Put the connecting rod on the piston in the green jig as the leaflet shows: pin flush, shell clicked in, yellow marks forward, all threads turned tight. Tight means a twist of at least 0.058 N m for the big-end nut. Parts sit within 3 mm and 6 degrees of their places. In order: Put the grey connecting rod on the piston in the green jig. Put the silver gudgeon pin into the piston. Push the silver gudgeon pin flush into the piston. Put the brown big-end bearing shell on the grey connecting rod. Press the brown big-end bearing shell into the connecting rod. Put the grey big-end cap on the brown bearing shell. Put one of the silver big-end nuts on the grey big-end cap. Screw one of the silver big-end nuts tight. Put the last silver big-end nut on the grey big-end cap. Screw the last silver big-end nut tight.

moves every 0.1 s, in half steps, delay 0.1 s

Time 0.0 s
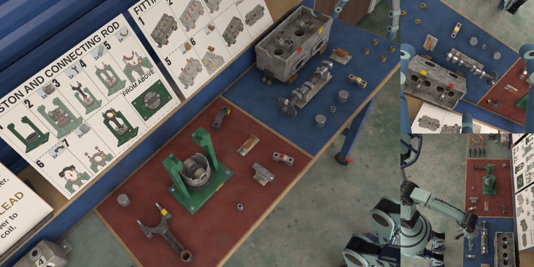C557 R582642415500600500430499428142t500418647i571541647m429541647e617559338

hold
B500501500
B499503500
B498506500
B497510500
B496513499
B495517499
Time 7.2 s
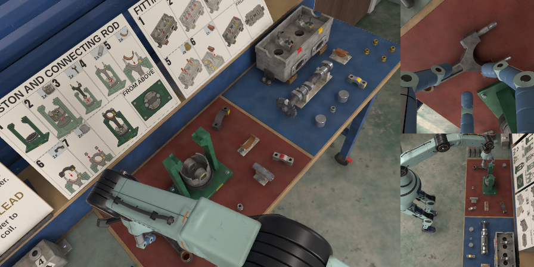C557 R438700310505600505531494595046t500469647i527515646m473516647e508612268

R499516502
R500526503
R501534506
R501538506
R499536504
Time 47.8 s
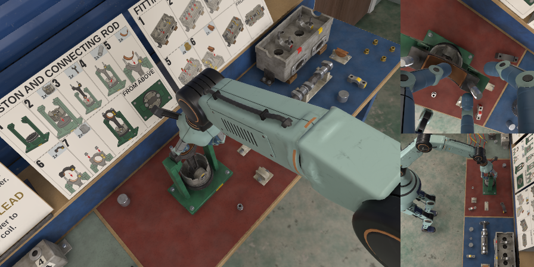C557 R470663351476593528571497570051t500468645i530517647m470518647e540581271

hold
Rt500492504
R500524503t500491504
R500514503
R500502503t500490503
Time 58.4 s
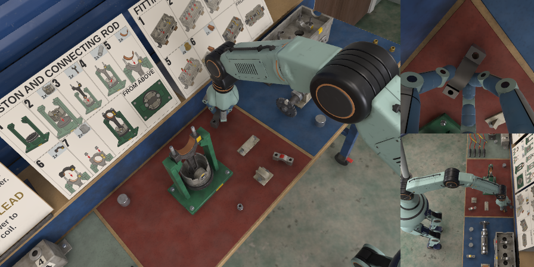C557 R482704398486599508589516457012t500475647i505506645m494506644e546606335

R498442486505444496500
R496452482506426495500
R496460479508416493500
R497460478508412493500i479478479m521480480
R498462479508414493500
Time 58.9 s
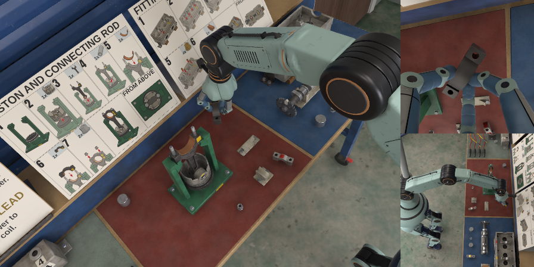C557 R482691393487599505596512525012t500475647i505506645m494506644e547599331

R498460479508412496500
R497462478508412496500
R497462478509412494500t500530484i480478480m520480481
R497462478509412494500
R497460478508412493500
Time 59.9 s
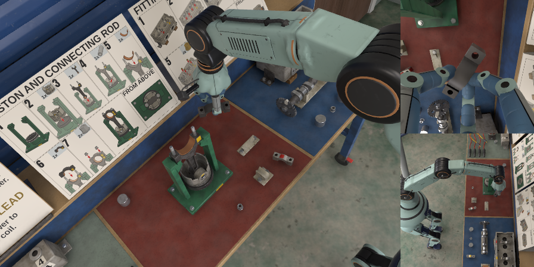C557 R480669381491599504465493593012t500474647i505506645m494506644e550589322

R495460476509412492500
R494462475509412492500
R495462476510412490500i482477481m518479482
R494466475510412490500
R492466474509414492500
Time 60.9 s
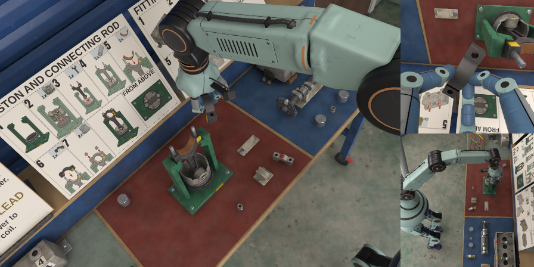C557 R476651366495599512411501455011t500474647i505505645m494505644e551581311

R486472462507412490500
R486474462507412490500i484477483m516479484
R486478462506414492500
R483480462506412492500
R483484462508412493500
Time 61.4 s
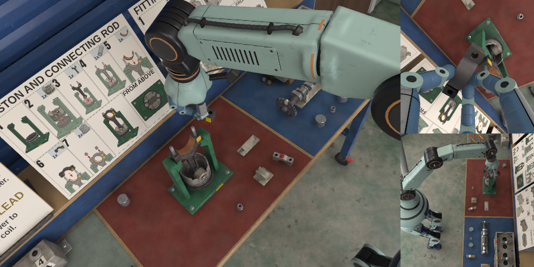C557 R471644356492599513475511404012t500474647i505505645m494505644e552577305

R482488461508414493500
R482490461506414492500i485477483m515479484
R482496464506414492500
R482498467508418493500
R485500474506434495500t500532482i486477484m515479485
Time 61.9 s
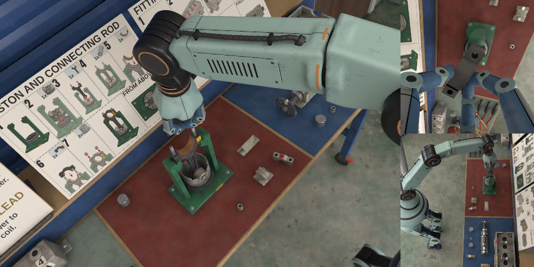C557 R466642346489599512553517417012t500474647i505505645m494505644e552576302

R489500482504454495500
R496500492501478498500
R500498497500494500500
Rm514479485
hold
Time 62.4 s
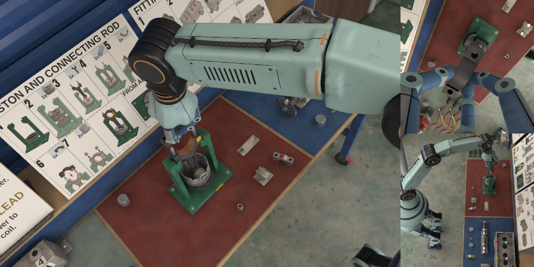C557 R465642343488599511570517430012t500474647i505505645m494505645e552576301

R500500500
R502504501501500498500
R503508500501500496500
R502510497502498494500i487477485m513478486
R502508497502498494500
R501504498501500496500
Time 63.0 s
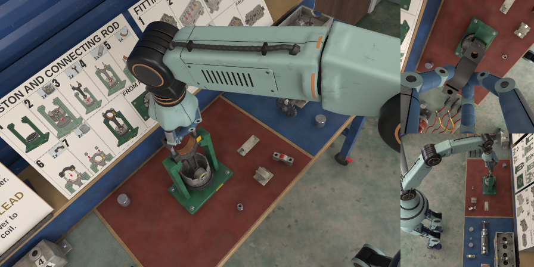C557 R465644343491599512571515431012t500474647i505505645m494505645e551577301

hold
hold
R503502500
R503508500500500503500
R501510498
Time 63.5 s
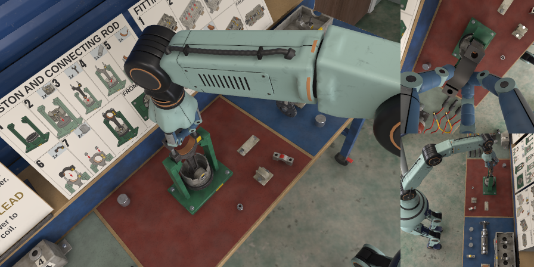C557 R465645343492599512571514431012t500473647i505505645m494505645e551577301

R500512500499502502500
R500512500
R500508500
hold
hold
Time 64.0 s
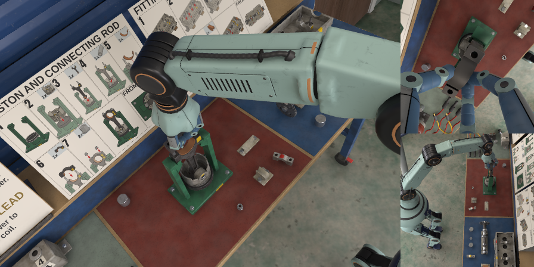C557 R466648343491599512570514430012t500473647i505505645m494505645e551577301

R500504500
R499510502
R499518502
R500522500t500530485i473483475m526484476
R500520500
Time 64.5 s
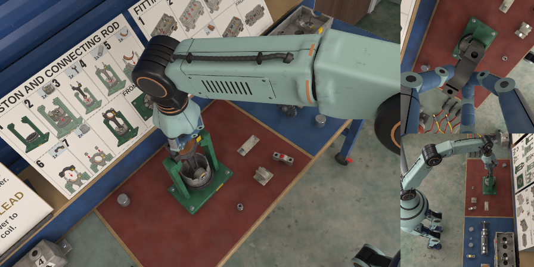C557 R465651343491599512570514430012t500473647i505505645m494505645e550577301

R500516500
R500512500
R500506500m525483477
Ri474482476
hold
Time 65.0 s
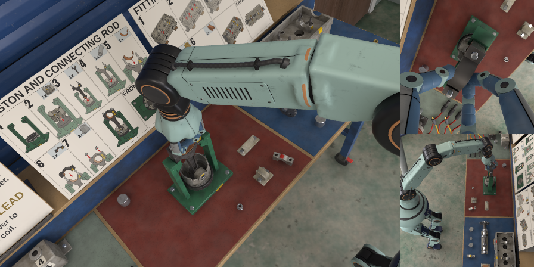C557 R465654343491599512570515430012t500473647i505506645m494506645e550577301

hold
R500506500t500515494i486490490m514491490
R500504500t500501500i499500500m501500500
Rt500498500i502501500m498501500
Rt500496500i503502500m497502500
Rt500491499i514507500m486507500
Rt500488499i520509501m481509501
Rt500493500i518508501
Rt500502500i511504501m490504501
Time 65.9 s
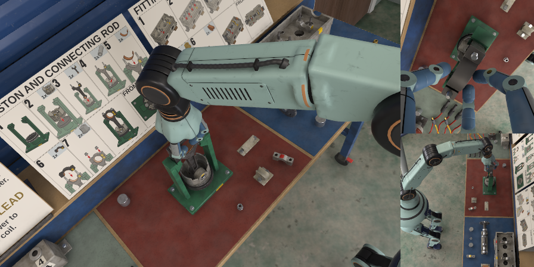C557 R465654343491599512570515430041t500462646i520513646m480513646e550577301

Rt500508500
hold
R500498500
Rt500501500
R500492500
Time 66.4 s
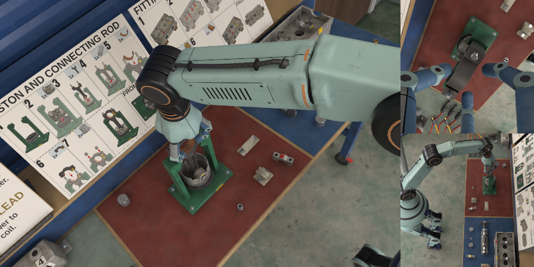C557 R465654343491599512570515430046t500469646i527516647m474516646e550577301

R501478498
R501470498
R502468497
R501474498
hold
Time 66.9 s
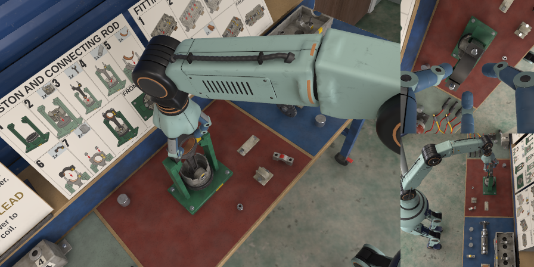C557 R466648342491599512570515430046t500469646i527516647m474516646e551576301

hold
hold
R500500500
R502498497t500506500i496497500m504497500
R515496486500498503500t500510500m508495500
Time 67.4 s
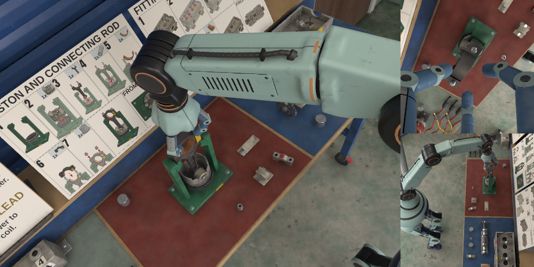C557 R466647342491599512570515430044t500470647i526515647m474515646e551576301

R532498474502498504500t500505500i496497500m503498500
R551512459502498504500t500505500i496498500m504498500
R561536449503496502500i496498500m503498500
R557568455500496500500t500502499i497499499m502499499
R544592468495498496500t500508497i490494496m510494496
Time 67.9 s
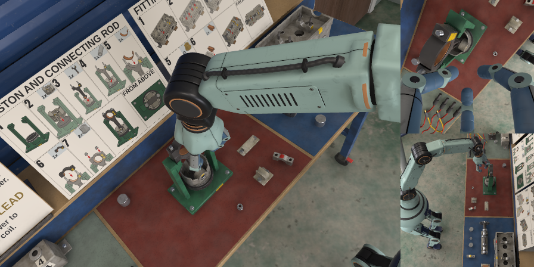C557 R479655332488598514572518433029t500478646i520512646m481511646e564567294

R534606481493498492500t500502499i497498499m502499499
R529612484492498491500t500506498i493496497m507496497
R528614486489498492500t500496502i503502502m496502502
R525612486489500492500
R526612489492500491500
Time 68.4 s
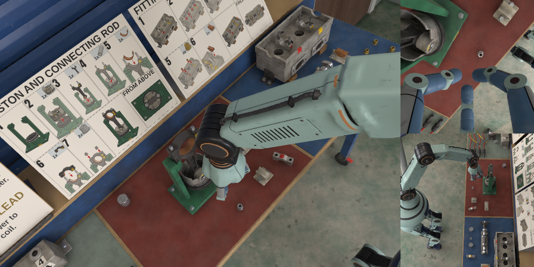C557 R487685327496600505573507432022t500480646i516510645m483509645e556572298

R523604490493498492500
R519582492494498495500
R512556494495500496500m500500501
R507528498
hold
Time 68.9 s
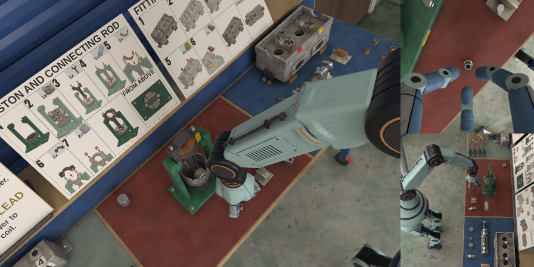C557 R492705325500600500574500433026t500479647i518511646m481511647e548579303

R500500500
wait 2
R500504500
R500512500
R500522500
R501528498
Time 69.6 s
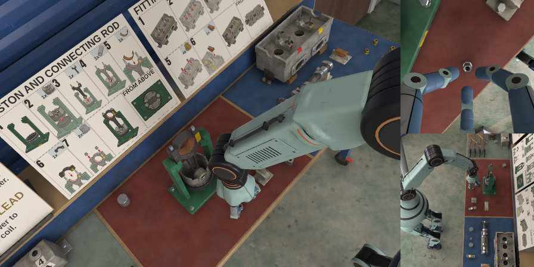C557 R492706325500600500574500433026t500479647i518511646m482510647e547580303

R501532498500498500500
R500530500
R500524500
R500516500
hold
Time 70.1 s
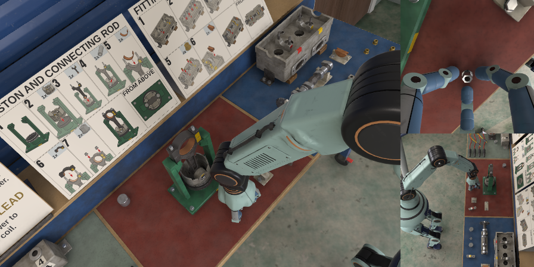C557 R492714324500600500574500433026t500479647i518511646m482510647e543584305

hold
Rm499501500
hold
Rt500505500i496498500m504498500
Rm503498500
R503502500
Rt500505500i496498500m504498500
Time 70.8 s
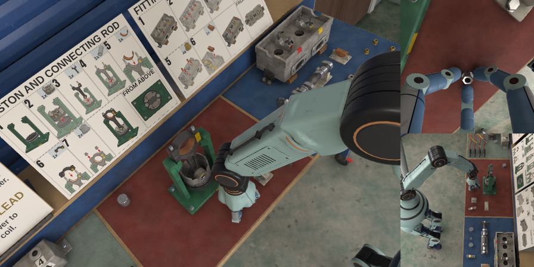C557 R492714324500600500574500433019t500483647i515509646m484509646e544584305

R500502500t500505500i496498500
Rt500505500i496498500m504498500
Rt500505500i496497500m504498500
Rt500505500i496497500m504498500
Rt500503498i496497498m503498498
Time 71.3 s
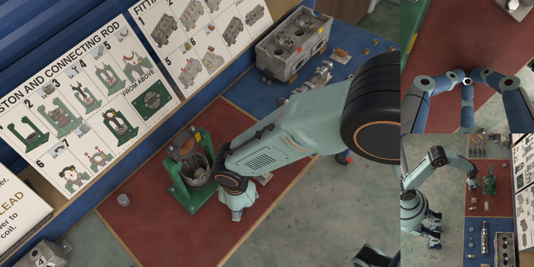C557 R492714324500600500574500433010t500488647i511507647m488507647e544584305

R501502498t500509495i489493493m511493493
R501488498t500514491i482489487m518489488
R497466500500502500500t500516491i481489486m519489487
R492436501500508500500t500515491i482489487
R482412504502514501500
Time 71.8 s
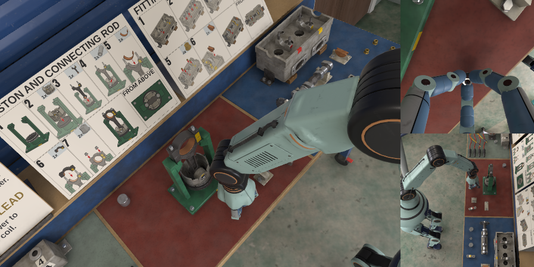C557 R491706324500600500573500431007t500489646i510506646m489506646e547580303

R472396504503520500500
R466390505504526501500t500514492
R464388505504528501500
R462388507503528502500
R461388508503528502500
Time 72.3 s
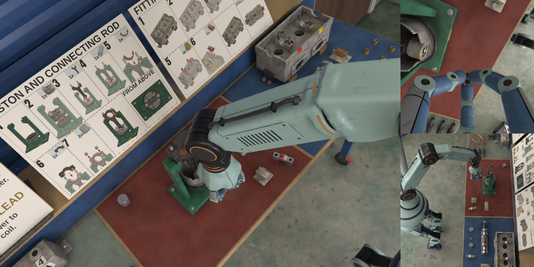C557 R482676326499600504555504416007t500489646i510506646m489506646e555573298

R460390510504528501500
R452394517501528498500
R444404525498528499500
R431428538496528499500
R425454549494526501500
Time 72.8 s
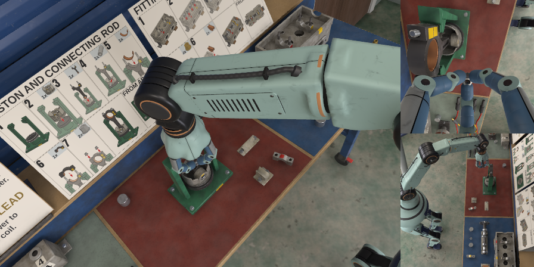C557 R468649332500600504531504405007t500489646i510506646m489506646e549577299

R436482545494520501500
R455500533494512501500
R477506518497506500500
R492504507
hold
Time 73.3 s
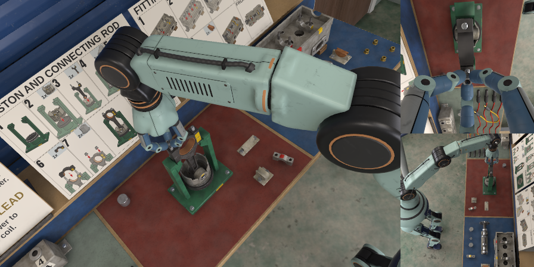C557 R458647339500600501520501402007t500489646i510506646m489506646e538590305

hold
hold
hold
R498504499
R498508499
R498514499498500499500
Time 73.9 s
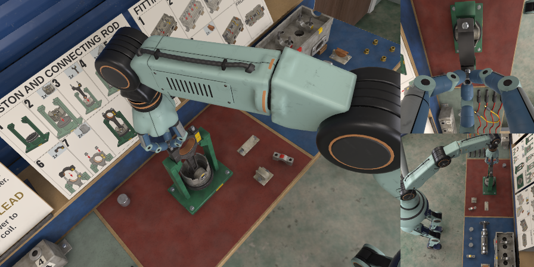C557 R457648339500600501520501402007t500489646i510506646m489506646e537590305

R498516499
R498514499
R500512500
R500510500
R498506499
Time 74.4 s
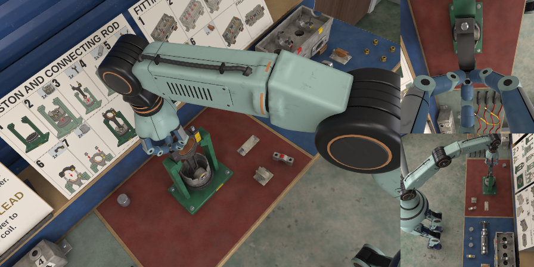C557 R457651339500600500520500402007t500489646i510506645m489506645e537590305

R498506499
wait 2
R498506499500524500500i482491489m518491489
R498506499500550500500
R500506497500578500500
R500506497500598500500
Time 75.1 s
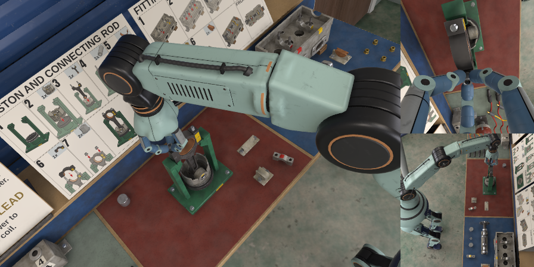C557 R458651339500600500485500401007t500489646i510506646m490506645e537590305

R500506497500606500500
R500506497500610500500
R500506497500608500500
R501506496500610500500
R501506496500610500500
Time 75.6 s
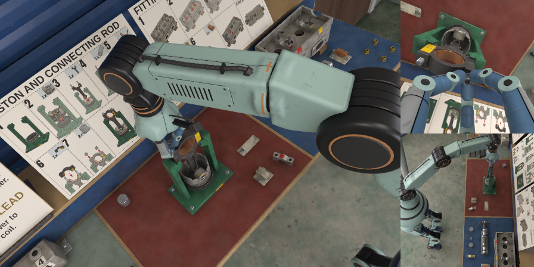C557 R458651339501600500409501459007t500489646i510506645m489506645e538590305

R498506496500610500500
R498506496502608501500
R498506496502608501500
R498506496500610500500
R497506498499610502500
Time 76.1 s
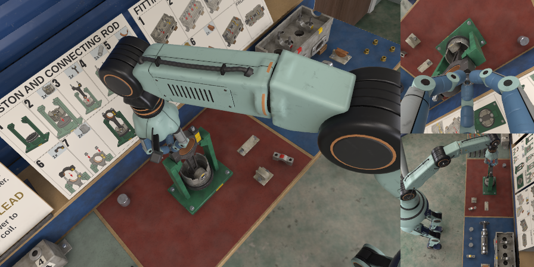C557 R458651339501600501418500557007t500490645i509507645m489507646e537590305

R495506496499610502500
R495506496500610500500
R497506498500610500500
R497506498502610501500
R497504498502608501500i483488488m519489488
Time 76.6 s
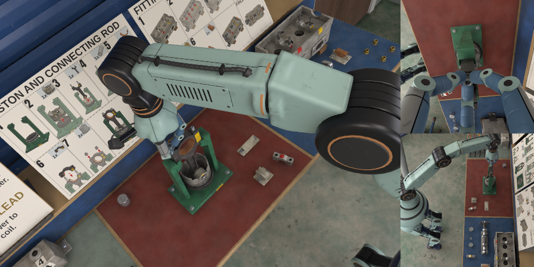C557 R457651339500600500506499600007t500490645i509507646m489507646e537590305

R497504498500610500500
R497506498500610500500
R497504498500608500500
R498504499502610501500
R497504500502610501500
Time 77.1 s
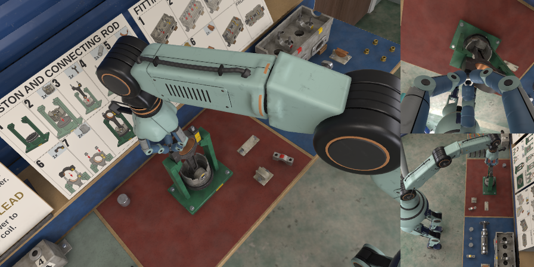C557 R457651339501600500589499546007t500490645i510506646m490507646e537591305

R498504499502610501500
R498504499499602502500t500513493i481490488m517488488
R498504499499564502500
R498504499500524500500
hold
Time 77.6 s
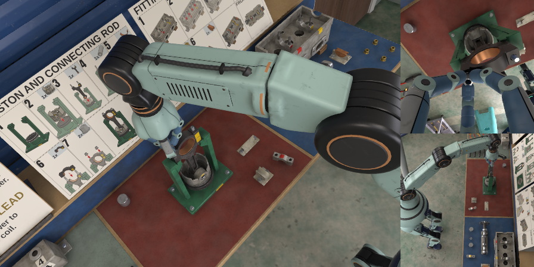C557 R457651339500600500598500478007t500490645i511506646m490507645e537590305

hold
R498498499t500510495i485493491m513491492
R501494498t500503499i495497498m505497498
R501492498t500499500i501500500m499500500
R500490497500496500500t500497500i503502500m497502500
R500492497500480500500t500496499i504503499m496502499
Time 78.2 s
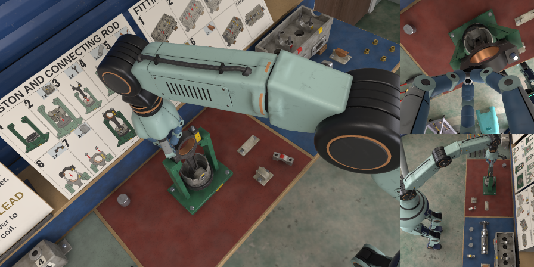C557 R457650339501600500598499479011t500488646i512507647m489508646e537590305

R500496500500460500500t500493499i504503499m494503500
R500500500500428500500t500494500i504502500m496502501
R500500500498402499500t500496501i502501501
R500500500498392499500m499500501
R500502500500390500500
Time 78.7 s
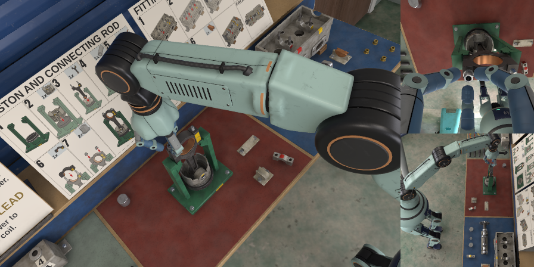C557 R457649339501600500587499549023t500480646i517510647m483510646e537590305

R500502500500390500500
R500500500498388499500
R502500501498390499500
R502500501498388499500
R500500500500390500500
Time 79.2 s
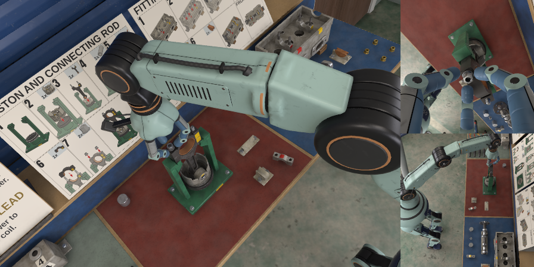C557 R457649339501600500511500599023t500480646i517510647m483510647e537590305

R500502500500390500500
R501500498498388499500
R500500500498388499500
R500502500500390500500
R500502500500390500500
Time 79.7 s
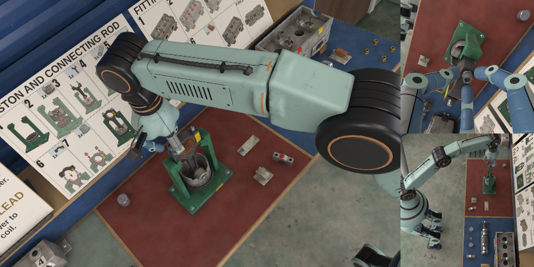C557 R457649339500600500419500558023t500480646i517510647m483510647e537590305

R500500500500390497500
R502500501500388497500
R500500500498388499500
R500500500500388500500
R499500502500388500500
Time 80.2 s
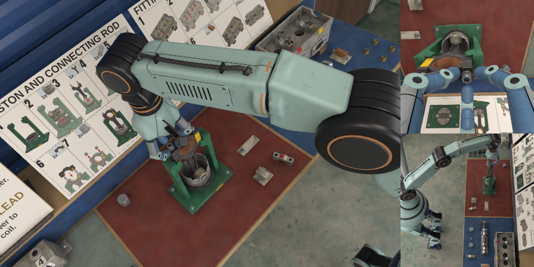C557 R457649339501600500409501458023t500480646i517510647m483510647e537590305

R500500500498388499500
R500502500498388499500
R500502500500390500500
R500500500500388500500
R500500500498394499500
